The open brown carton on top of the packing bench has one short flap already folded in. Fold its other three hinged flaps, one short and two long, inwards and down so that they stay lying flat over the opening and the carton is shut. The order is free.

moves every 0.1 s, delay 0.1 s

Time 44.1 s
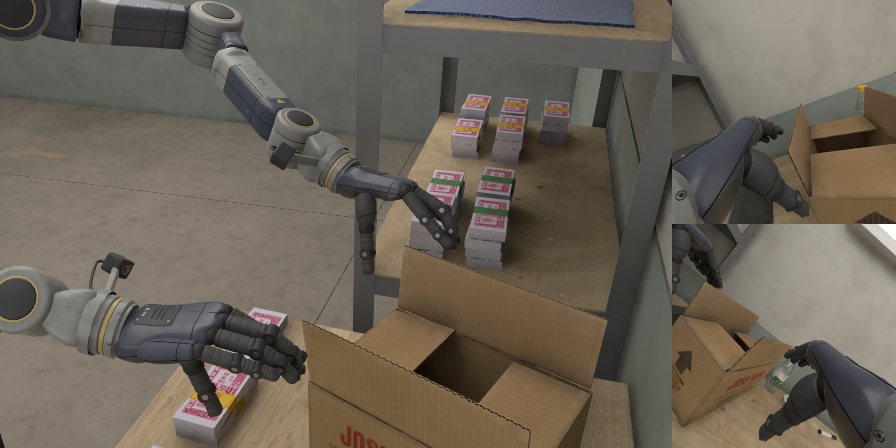C528 R479617383563577489577437491096t515488623i521606624m504606625r487607622l472604602e350607371 L523613439531580449415547523096t515512623i521394624m504394625r487393622l472396602e446562536

R527511537e533505519 L476514471500500500500
R526503536e534499512 L471505465
R523506533 L471509465
R520516529 L475519470e496520477
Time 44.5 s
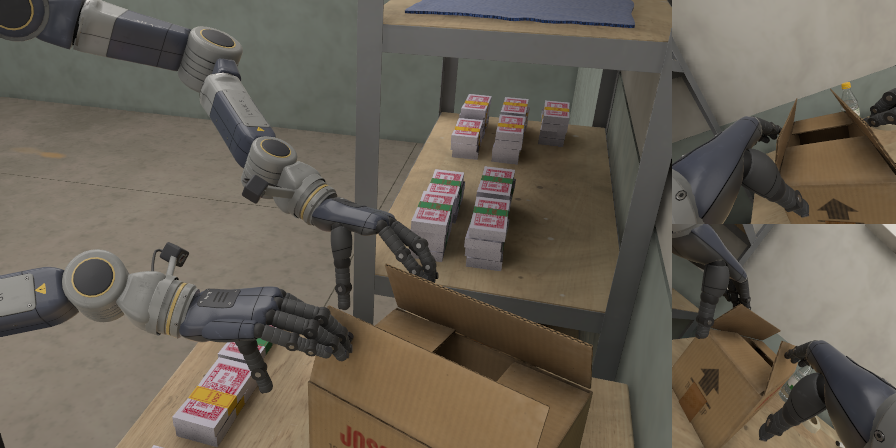C528 R491622399562577489577437491096t515488623i521606624m504606625r487607622l472604602e363610380 L513619426531580449415547523096t515512623i521394624m504394625r487393622l472396602e445571530

R515523522 L482524479e494521480
R510524515 L489523488e492520485
R505521508 L494519495e493515490
R501517503 L497514498
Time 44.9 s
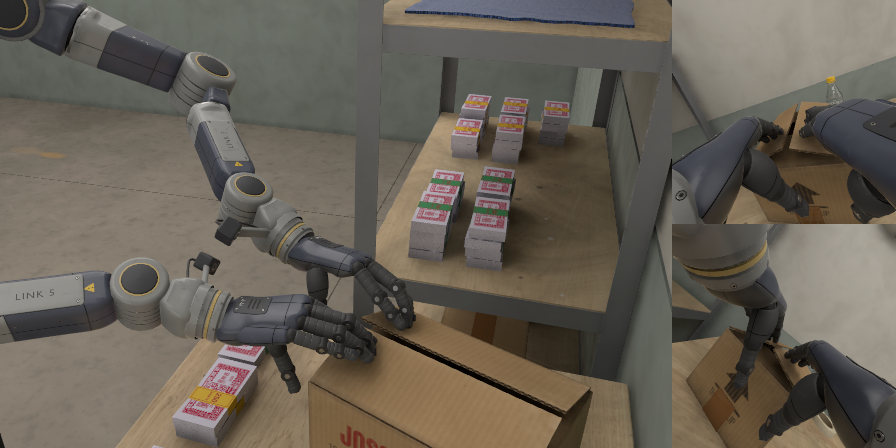C528 R497632407562577489577437491096t515488623i521606624m504606625r487607622l472604602e370610387 L506629418531580449415547523096t515512623i521394624m504394625r487393622l472396602e442580522

R499513501 L498510499
R499510501 L498508500
R499505500
L499502500
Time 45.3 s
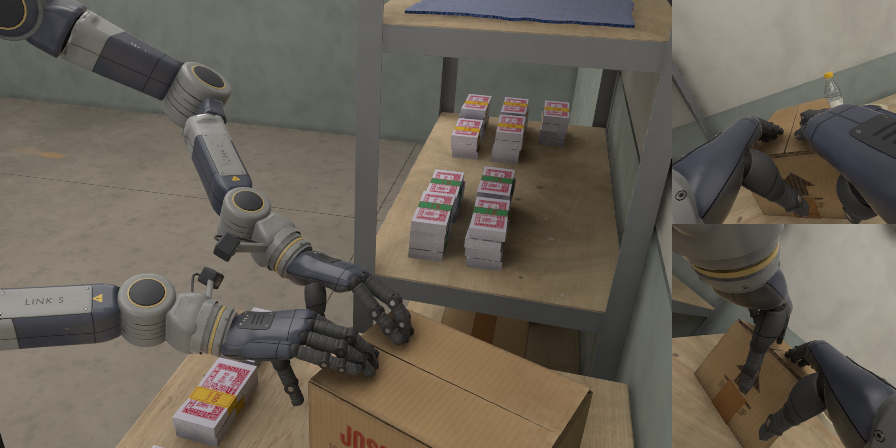C528 R498637408563577489576436491096t515488623i521607624m504608625r487607622l472604602e371611390 L506633418531580449415548523096t515512623i521394624m504393625r488391621l472396602e440584521

Lr499503501
Ri500498501m500497501
R499500500i500497501 L499499501r499504501
R495490500 L498490504m500501500
R491479501i500497501m500497501 L497478508r499504502
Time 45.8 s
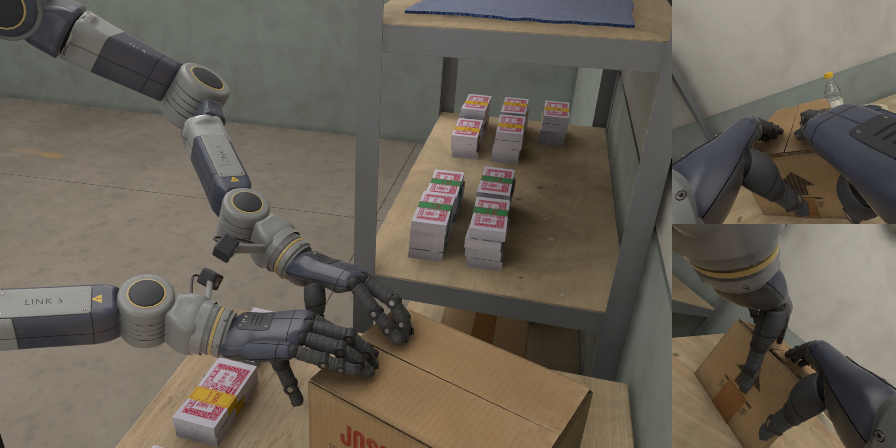C528 R497637408563577489576436491096t515488623i521607624m504608625r487607622l472604602e370611390 L506633418532580449415548523096t515512623i521394624m504393625r488391621l472396602e440585521

R483468502i500499500m500499500 L494468516r500501501e509477522
R475462503i500501500 L489463522r500499500e508473529
R470462504m500501500 L487463527e504474531
R469464504m500501500e484502495 L487465528e501475532
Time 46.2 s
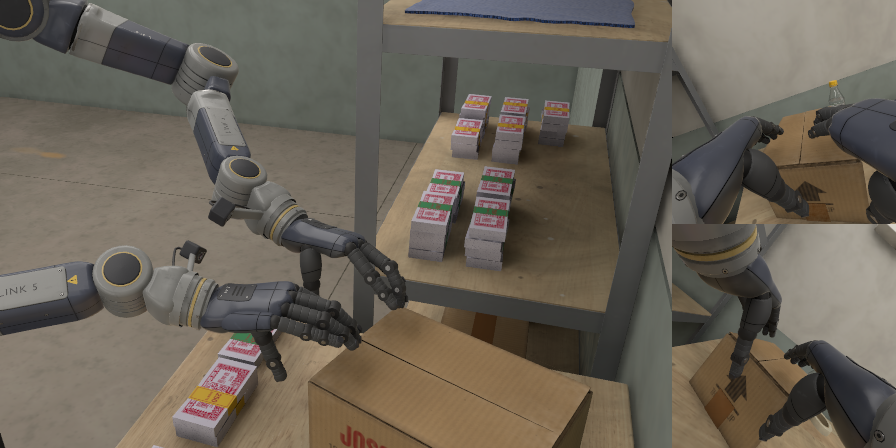C528 R491625408563577489577436491096t515488623i521605624m504605626r487607622l472604602e365612388 L504621424531580449415548523096t515512623i521394624m504394625r487394622l472396602e443576530

R468467504 L488467530e498474532
R469469504 L489470529e496474531
R475476503 L491477523
R482485502 L493485516
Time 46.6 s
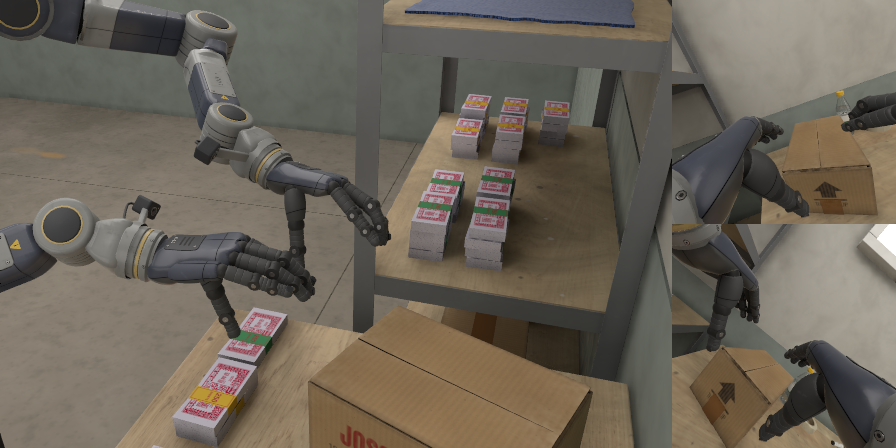C528 R478610410563577489577436491096t515488623i521606624m504606626r487607622l472604602e357614388 L499607437531580449415548523096t515512623i521394624m504394625r487393622l472396602e441566544

R491492500 L496492507
R497497500 L499497501
L500499499
hold
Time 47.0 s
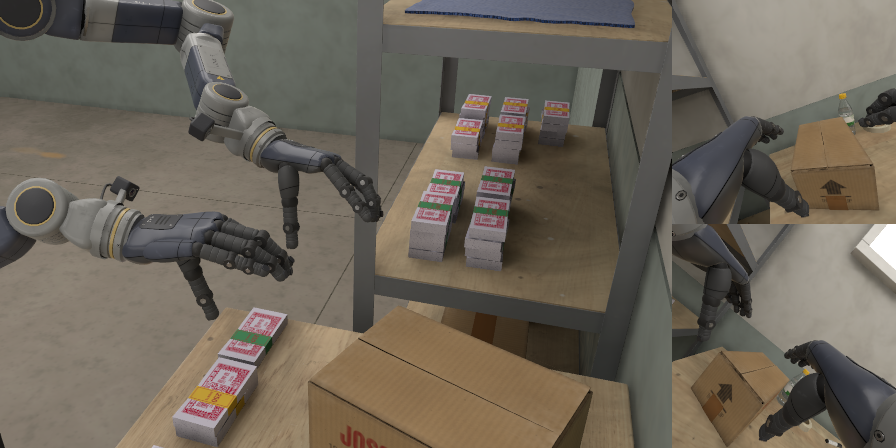C528 R473606411563577489577436491096t515488623i521606624m504606626r487607622l472604602e354615389 L497603441531580449415547523096t515512623i521394624m504394625r487393622l472396602e440562549

hold
hold
R498500500 L498499500
R498500500 L498499499
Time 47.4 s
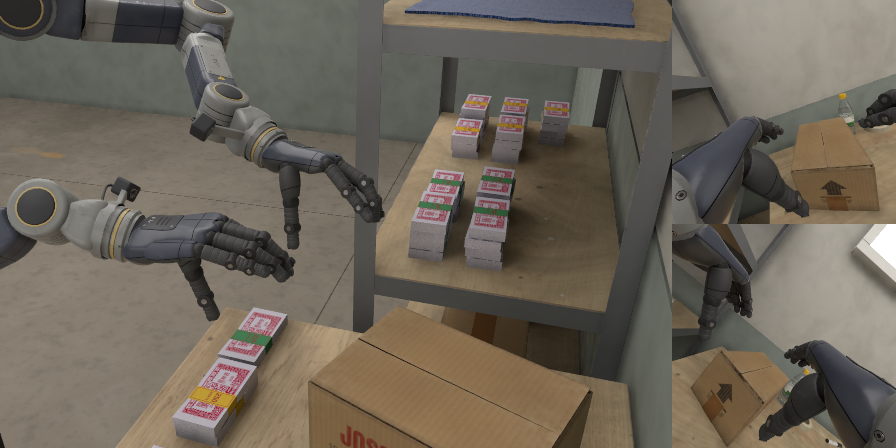C528 R473606411563577489577437491096t515488623i521606624m504606626r487607622l472604602e354615389 L497603441531580449415547523096t515512623i521394624m504394625r487393622l472396602e440562549

L498499499
hold
hold
hold
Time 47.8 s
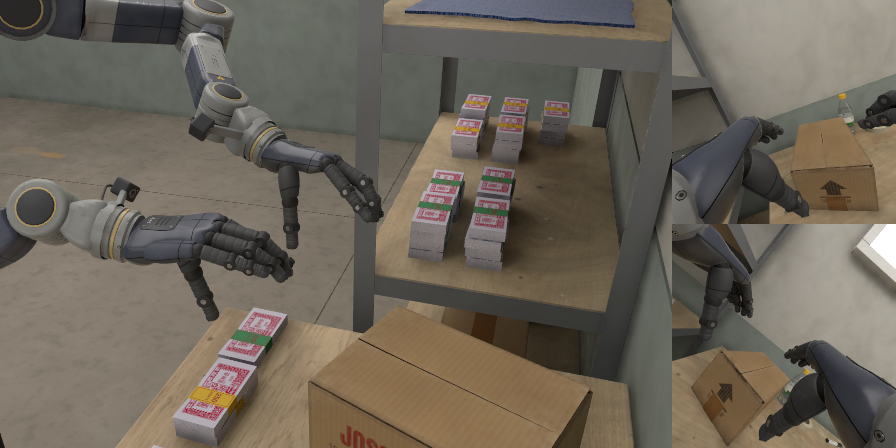C528 R473606411563577489577437491096t515488623i521606624m504606626r487607622l472604602e354615390 L497603441531580449415547523096t515512623i521394624m504394625r487393622l472396602e440562549

hold
hold
hold
hold
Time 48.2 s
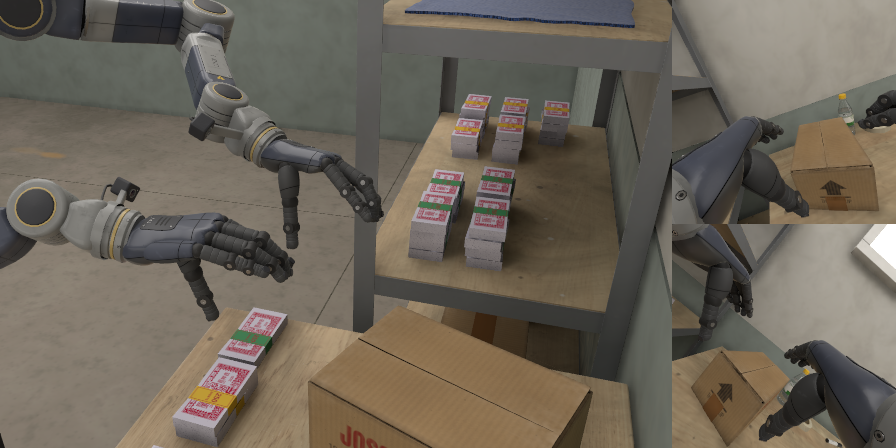C528 R473606411563577489577437491096t515488623i521606624m504606626r487607622l472604602e354615390 L497603441531580449415547523096t515512623i521394624m504394625r487393622l472396602e440562549

hold
